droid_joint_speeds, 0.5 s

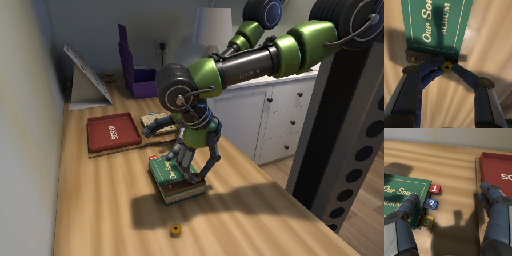R joints -21 8 48 82 -43 -1, 545 40 52, 76 34 -56, 46 -88 9, 119, tips 0 -69 145, 12 68 147, -12 68 147. L joints 0 10 66 11 -109 19, 453 208 59, 7 3 -100, -94 -33 -8, 12, tips 0 15 144, 12 -14 146, -12 -14 145. Torso joints 831. Base. Camera 543 636 423, -15 -87 -47, -99 16 2

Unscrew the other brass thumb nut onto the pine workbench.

[0.00, 0.00, -0.01, 0.00, 0.00, 0.00, 0.08, 0.000, 0.000, 0.002, 0.000, 0.000, 0.000, 0.000, 0.000, 0.000, 0.15, -0.25, 0.30, 0.65, 0.82, 1.62, 1.00, 0.000, 0.002, 0.000, 0.000, -0.002, 0.000, 0.000, -0.002, 0.000, 0.000, 0.000, 0.000, 0.000]
